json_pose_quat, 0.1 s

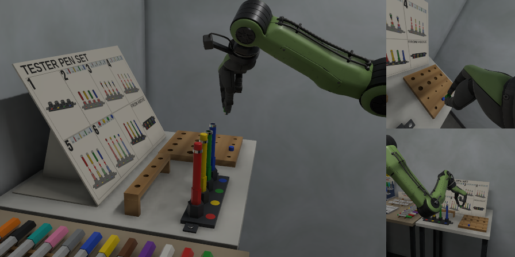R 460 -416 1005, 2 -4 -100, 43 -90 5, 2, tips 15 34 124, 16 59 126, 6 44 64, -10 42 57. Camera 269 366 1208, 31 -90 -31, -94 -34 3
{"arm": {"position": [0.460, -0.416, 1.005], "rotation": [0.024, 0.975, 0.219, 0.003], "gripper": 0.002, "thumb": [0.015, 0.034, 0.124], "index": [0.016, 0.059, 0.126], "middle": [0.006, 0.044, 0.064], "ring": [-0.010, 0.042, 0.057]}}

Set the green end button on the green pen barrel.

{"arm": {"position": [0.459, -0.378, 1.012], "rotation": [0.021, 0.954, 0.298, 0.002], "gripper": 0.000, "thumb": [0.016, 0.041, 0.122], "index": [0.016, 0.052, 0.124], "ring": [-0.010, 0.041, 0.058]}}
